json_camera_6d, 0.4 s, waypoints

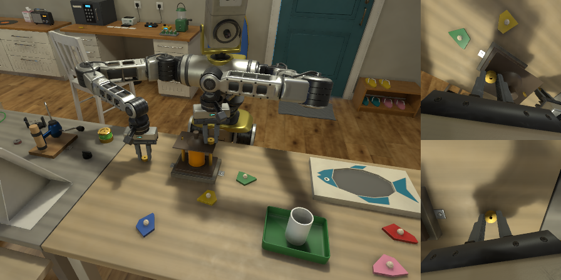R -248 63 1007, -1 82 58, -100 -1 -1, 25. L 2 -4 886, -1 81 58, -99 5 -9, 23. Base. Camera 659, 1 -81 -58
{"right": {"position": [-0.248, 0.063, 1.007], "rotation": [-0.002, 0.578, -0.816, -1.000, -0.012, -0.006], "gripper": 0.025}, "left": {"position": [0.002, -0.004, 0.886], "rotation": [0.106, 0.579, -0.809, -0.994, 0.051, -0.094], "gripper": 0.023}, "base": [0.000, 0.000, 0.000]}

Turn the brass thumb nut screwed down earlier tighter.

{"right": {"position": [-0.248, 0.062, 1.006], "rotation": [-0.002, 0.578, -0.816, -1.000, -0.012, -0.006], "gripper": 0.000}, "left": {"position": [0.002, -0.004, 0.886], "rotation": [-0.687, 0.415, -0.597, -0.726, -0.407, 0.554], "gripper": 0.000}, "base": [0.000, 0.000, 0.000]}
